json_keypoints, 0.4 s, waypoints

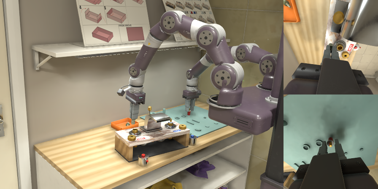R 591 -273 50, 0 0 -100, -16 -99 0, 28. L 459 303 171, 6 0 -100, -98 17 -6, 8. Base. Camera -563 1184 686, 71 -64 -29, -66 -75 4
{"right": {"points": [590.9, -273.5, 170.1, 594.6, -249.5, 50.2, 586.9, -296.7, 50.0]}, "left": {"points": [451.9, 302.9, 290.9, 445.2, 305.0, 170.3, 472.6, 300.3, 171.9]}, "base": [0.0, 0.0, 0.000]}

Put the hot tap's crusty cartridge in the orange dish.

{"right": {"points": [592.9, -273.5, 173.5, 594.9, -259.8, 53.5, 590.6, -286.3, 53.4]}, "left": {"points": [525.9, 260.0, 256.0, 533.2, 261.8, 135.5, 559.0, 257.3, 140.0]}, "base": [0.1, -0.1, 0.000]}
